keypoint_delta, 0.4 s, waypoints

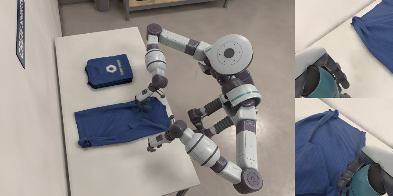R 48 1448 949, 0 100 1, -97 1 -23, 0, tips 22 52 152, 30 70 154, 6 66 153. L 136 1381 599, 7 100 2, 96 -7 28, 12, tips 21 -42 153, 30 -74 154, 6 -74 154. Base. Camera 1509, 5 82 57, 100 -6 0

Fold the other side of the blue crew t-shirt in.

R500500498t501516494i500486495m501496498 L500500500504500501496500499t500500500i500500500m500499501 B500500500
